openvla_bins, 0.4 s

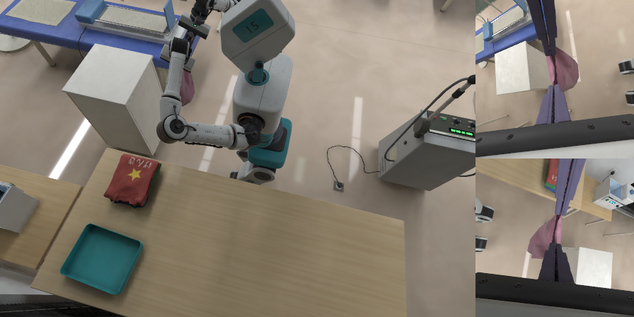R -247 -478 1254, -45 64 62, -89 -38 -25, 3. L -274 -395 1212, -26 -1 96, 89 38 25, 2. Base. Camera 2100, 2 -46 -89

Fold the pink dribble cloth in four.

128 128 128 128 128 128 0 128 128 128 128 128 128 0 230 128 128
